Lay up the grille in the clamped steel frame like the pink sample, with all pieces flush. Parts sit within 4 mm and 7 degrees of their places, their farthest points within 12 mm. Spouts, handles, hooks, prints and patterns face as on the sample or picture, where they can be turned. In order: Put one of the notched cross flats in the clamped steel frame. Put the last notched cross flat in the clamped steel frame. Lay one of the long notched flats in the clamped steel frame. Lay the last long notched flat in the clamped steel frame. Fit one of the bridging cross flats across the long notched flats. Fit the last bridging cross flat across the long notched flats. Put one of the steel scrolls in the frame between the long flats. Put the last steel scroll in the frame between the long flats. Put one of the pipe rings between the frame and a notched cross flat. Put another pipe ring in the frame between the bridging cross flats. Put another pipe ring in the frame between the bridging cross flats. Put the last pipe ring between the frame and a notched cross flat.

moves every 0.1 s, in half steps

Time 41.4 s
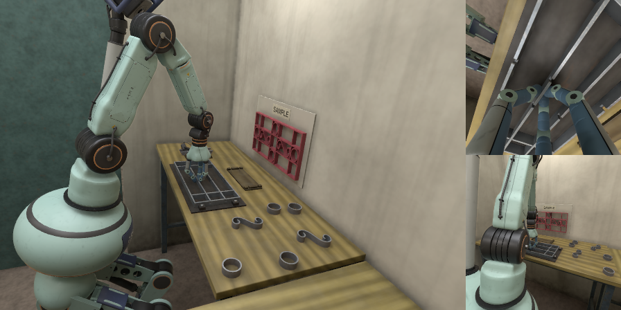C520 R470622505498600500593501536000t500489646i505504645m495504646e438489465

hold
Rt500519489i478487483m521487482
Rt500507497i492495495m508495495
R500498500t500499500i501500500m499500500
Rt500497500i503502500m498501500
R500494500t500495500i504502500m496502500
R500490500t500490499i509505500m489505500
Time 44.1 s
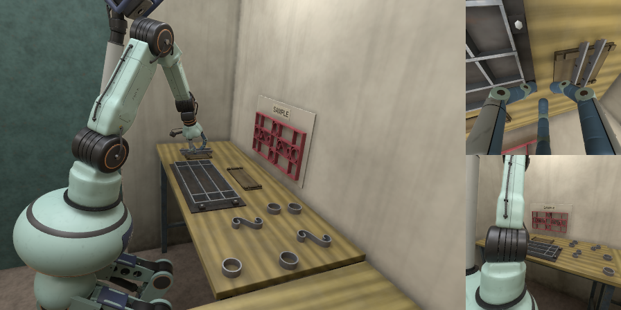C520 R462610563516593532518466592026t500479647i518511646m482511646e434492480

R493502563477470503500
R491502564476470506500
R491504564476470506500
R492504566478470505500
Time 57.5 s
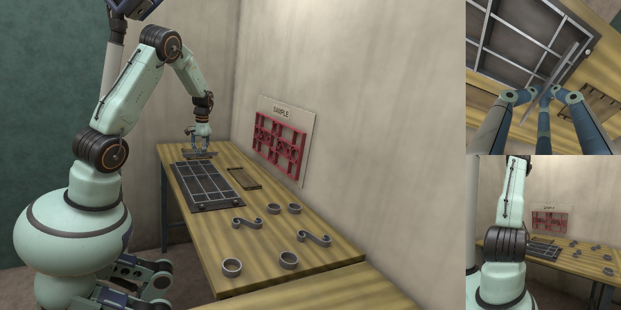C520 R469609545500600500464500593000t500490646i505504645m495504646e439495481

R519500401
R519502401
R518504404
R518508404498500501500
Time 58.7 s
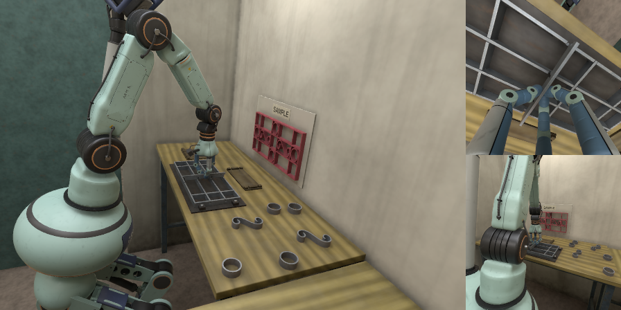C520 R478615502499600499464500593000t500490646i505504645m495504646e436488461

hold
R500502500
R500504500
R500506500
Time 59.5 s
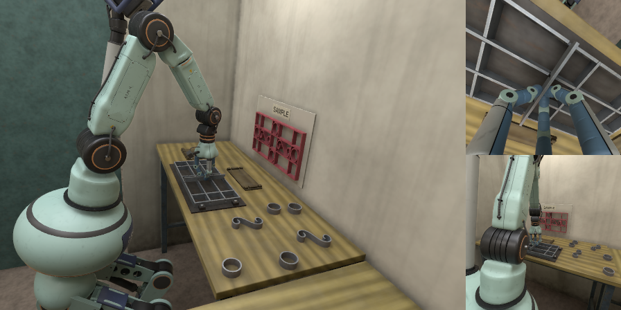C520 R478618502499600499464501593000t500490646i505504645m495504646e437489462

R500510500
R500512500
R500514500
R500514500
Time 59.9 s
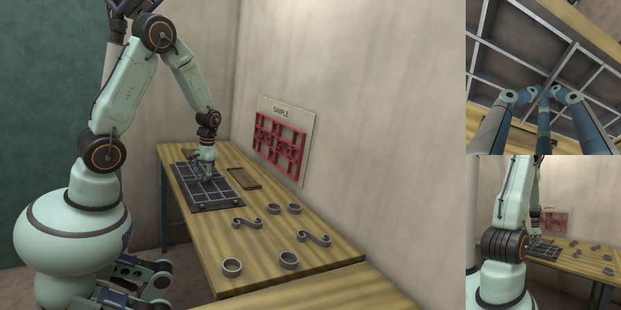C520 R478620502499600499464500593000t500490646i505504645m495504646e439490464

R500512500
R500510500
R500508500
Rm527483475
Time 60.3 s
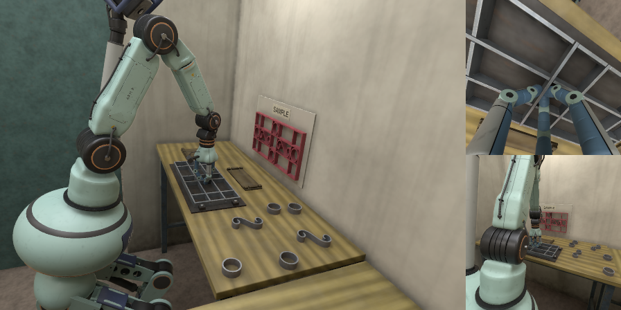C520 R478622502500600500464500593000t500490646i505504645m495504646e440490464

R500506500500500500500
hold
hold
Rt500519489i478487483m521487483
R500502500t500507497i492495495m508495495
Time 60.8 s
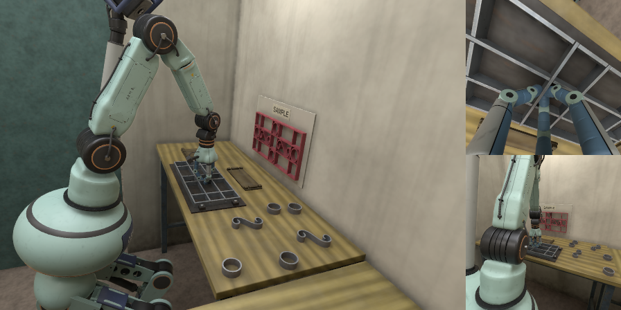C520 R478622502500600500464500593000t500490646i505504645m495504646e440490464

Rt500499500i501500500m499501500
Rt500497500i503501500m497501500
R500498500t500495500i504502500m495502500
R500492500t500491499i510505500m488505500
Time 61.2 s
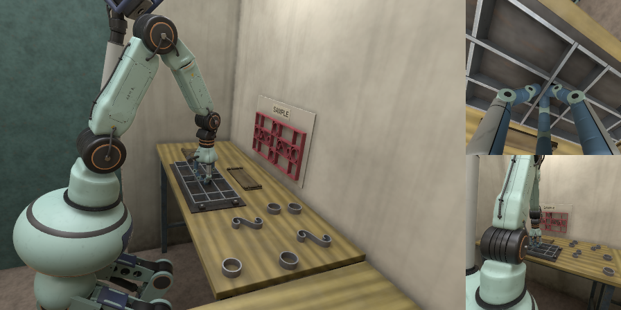C520 R477622502500600500464500593005t500486647i508506646m494506646e440490464

R501482502i512505500m487506500
R504474498t500497500i508503501
R513470486501506497500i503501501m495502501
R528470471503514494500m500499501
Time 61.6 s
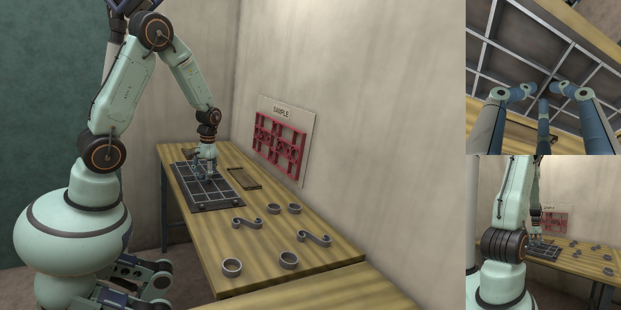C520 R479617501500600500465500594025t500480646i518510646m482511646e437488461

R547474456506520490500
R559480445509526486500
R563486439510528481500
R561488440511526478500
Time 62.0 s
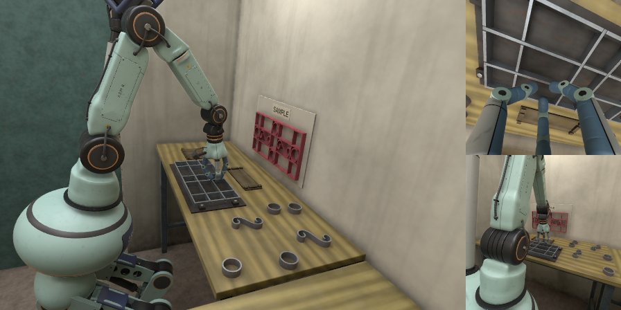C520 R491612490511599506483496598023t500481647i517510647m483510647e433486456

R556490445510526476500
R556494447509526475500
R557496446507526476500
R560496443508526477500
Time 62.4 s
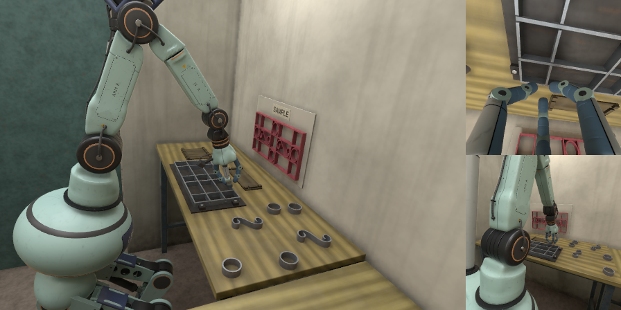C520 R504610479529595509501490600023t500481647i517510647m483510647e431485453

R564498438508530482500
R570498435509532486500
R573498433507534492500
R577498429505534493500
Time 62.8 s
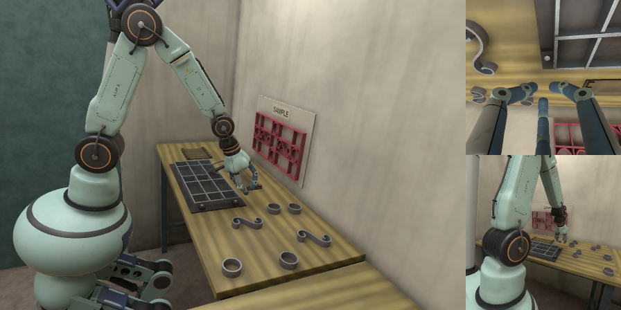C520 R519610465540591507522483596023t500481647i517510647m483510647e436487452

R576500427506534494500
R576502430508534498500
R575502432507534505500
R570502437506530515500
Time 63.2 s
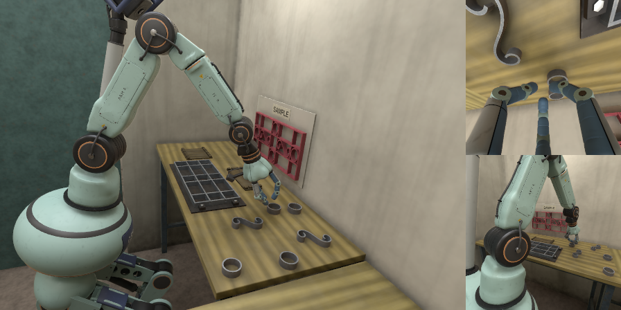C520 R536610450542591502545478586023t500481647i517510647m483510647e447492450

R566502442504528520500
R562504446504526525500
R560506447504524525500
R561506449504524525500
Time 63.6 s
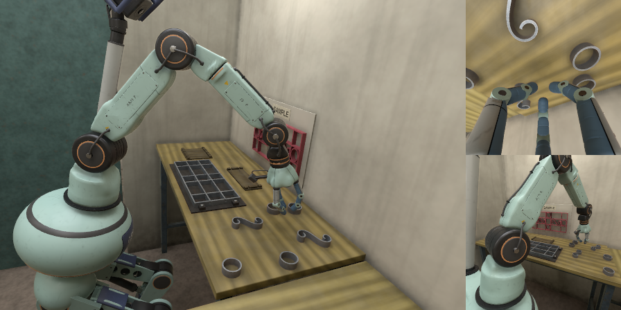C520 R549611438524597498565485575023t500481647i517510647m483510647e461501446

R561508449504524525500
R562510446504524525500
R561512449504524520500
R556516452502522517500
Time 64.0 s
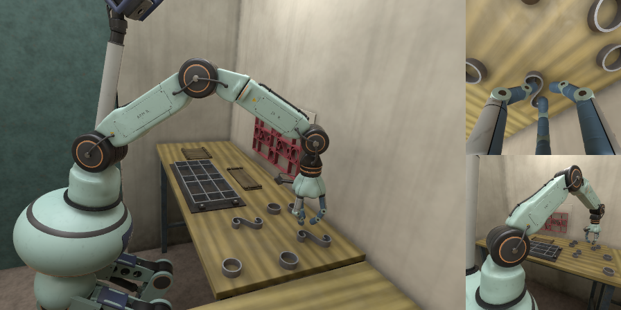C520 R562613426506600499579496561023t500481647i517510647m483510647e478519440

R540518465501516511500
R526520477501512506500
R513512491
R505504497500502500500
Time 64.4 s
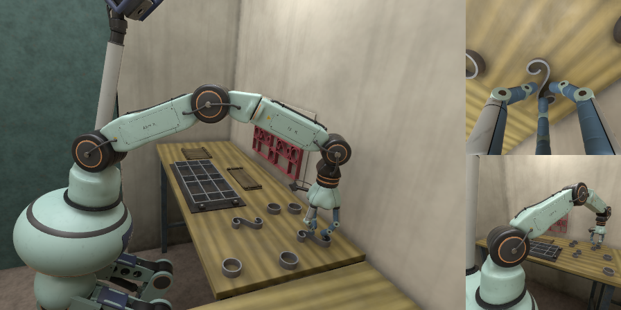C520 R567617421499600500585501553023t500481647i517510647m483510647e485531436

hold
hold
R500512500t500505500i495498500m505498500
R498524501
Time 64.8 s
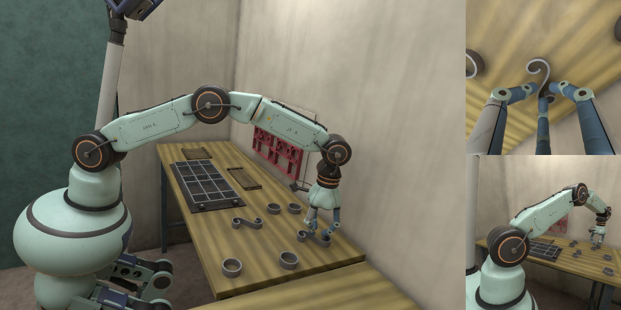C520 R568618421499600500585501553022t500482647i516509647m484509647e485532436

R499528503t500505500i495497500m505498500
R499524503t500505500i495497500m505497500
R500518500t500505500i495497500m504497500
R502512499t500505500i495497500m504498500
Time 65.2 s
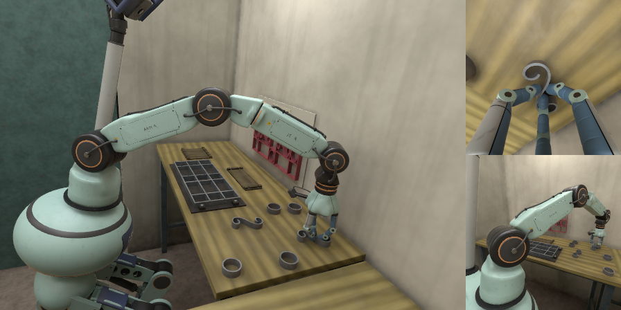C520 R567623421500600500585501553007t500488647i510506647m490505646e486533436

R500508500t500501500i495497500m504498501
Rt500500499i499499499m504498500
Rm504497500
Rt500507497i492495495m506496496
